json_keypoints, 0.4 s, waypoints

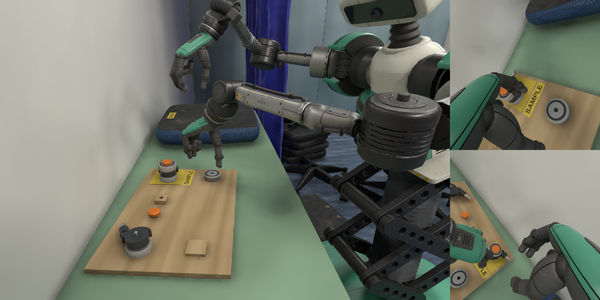R 621 -148 270, 0 0 -100, 98 18 0, 40, tips 15 19 124, 24 74 126, 6 74 125, -10 40 66, -21 39 60. L 611 -67 91, 0 -1 -100, -61 79 -1, 84, tips 15 3 124, 23 -96 126, 7 -96 125, -10 -40 66, -22 -39 59. Camera 707 638 412, -20 -90 -39, -98 22 -2
{"right": {"points": [621.1, -147.8, 390.5, 591.9, -153.0, 270.4, 650.7, -142.2, 270.5], "thumb": [15.2, 19.4, 124.2], "index": [23.9, 74.1, 125.7], "middle": [6.3, 74.4, 125.3], "ring": [-9.9, 40.2, 66.1], "little": [-21.5, 38.8, 59.6]}, "left": {"points": [610.5, -65.7, 210.5, 579.2, -25.5, 90.1, 642.5, -107.9, 91.0], "thumb": [14.8, 2.9, 124.1], "index": [23.4, -96.2, 125.6], "middle": [6.7, -95.8, 124.8], "ring": [-9.7, -40.5, 65.7], "little": [-21.6, -39.4, 58.8]}}

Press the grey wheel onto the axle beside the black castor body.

{"right": {"points": [621.1, -147.5, 390.4, 591.7, -152.7, 270.3, 651.0, -141.8, 270.5], "thumb": [14.8, 19.3, 124.2], "index": [24.4, 74.4, 125.4], "middle": [6.3, 74.9, 125.2], "ring": [-10.0, 40.4, 65.5], "little": [-21.1, 39.2, 59.2]}, "left": {"points": [590.1, -92.1, 211.7, 565.2, -47.9, 91.3, 616.5, -137.8, 92.2], "thumb": [14.9, 2.8, 124.1], "index": [23.4, -95.6, 125.6], "middle": [6.6, -96.0, 124.8], "ring": [-9.8, -39.9, 66.3]}}
